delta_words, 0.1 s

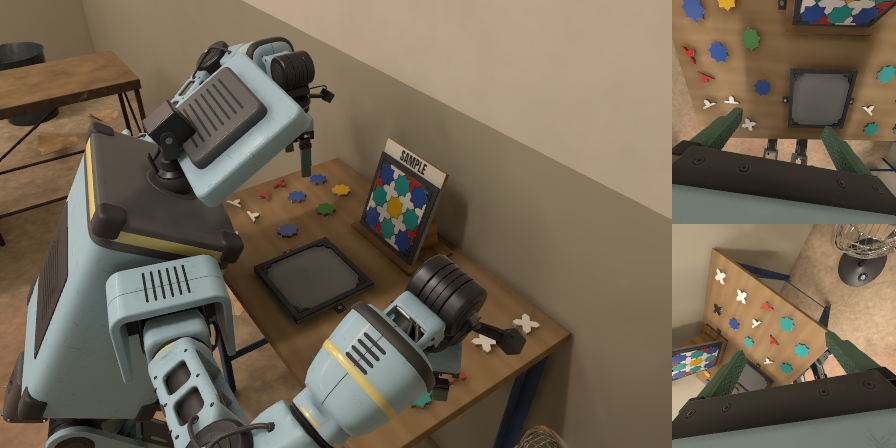R 157 628 511, 15 93 34, -18 37 -91, 110. L -90 618 1060, 0 100 0, 37 0 -93, 110. Base. Camera 878, 0 60 80, 100 0 0

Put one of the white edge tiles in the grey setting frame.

R left 4 down 26 away 6 tipaway 6 cw 4 tipleft 1 L right 0
